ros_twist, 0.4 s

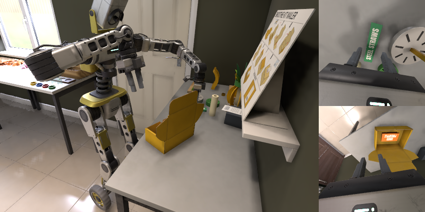R 386 -150 1123, 29 0 -96, 0 100 0, 36. L 452 346 895, 0 0 -100, -34 94 0, 57. Base. Camera 855 -672 1407, -50 73 -47, 82 57 2

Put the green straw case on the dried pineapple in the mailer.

right_twist: {linear: {x: 0.000, y: 0.000, z: 0.000}, angular: {x: 0.00, y: 0.00, z: 0.00}}
right_gripper: {position: 0.036}
left_twist: {linear: {x: -0.002, y: -0.001, z: -0.089}, angular: {x: 0.00, y: 0.00, z: 0.00}}
left_gripper: {position: 0.057}
cmd_vel: {linear: {x: 0.000, y: 0.000}, angular: {z: 0.000}}
